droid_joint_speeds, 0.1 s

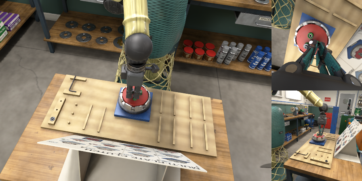R joints 156 -10 20 101 1 -54 100, 684 29 124, 0 -1 -100, 98 19 0, 9. Torso joints 471. Camera 1171 104 752, -62 -8 -78, -23 97 8

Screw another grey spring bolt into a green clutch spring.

[-0.01, 0.00, 0.00, -0.01, 0.00, 0.00, 0.00, 0.83, 0.000]
